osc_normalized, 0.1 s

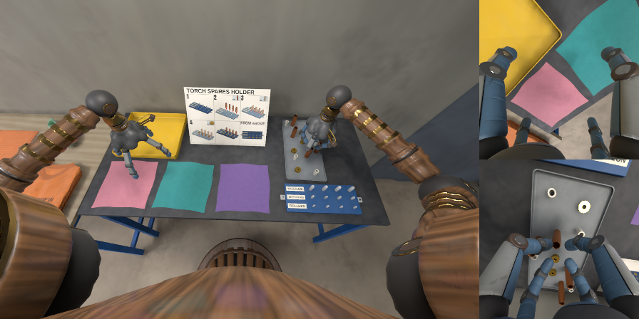R 644 -333 117, 0 0 -100, 59 81 0, 40, tips 0 -30 178, 28 0 177, 0 29 177, -29 0 177. L 528 441 168, 0 0 -100, 0 -100 0, 195, tips 0 110 179, 110 0 179, 0 -110 179, -110 0 179. Base. Camera 104 3 848, 51 2 -86, 3 -100 0

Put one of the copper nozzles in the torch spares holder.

[-0.008, -0.008, -0.018, -0.001, 0.001, 0.086, 0.69, 0.000, -0.090, 0.047, 0.147, 0.000, 0.071, 0.000, 0.140, 0.065, -0.140, 0.000, 0.065, 0.000, 0.000, 0.000, 0.000, 0.000, 0.000, -1.00, 0.000, 0.000, 0.000, 0.000, 0.000, 0.000, 0.000, 0.000, 0.000, 0.000, 0.000, 0.000, 0.000, 0.000, 0.000]
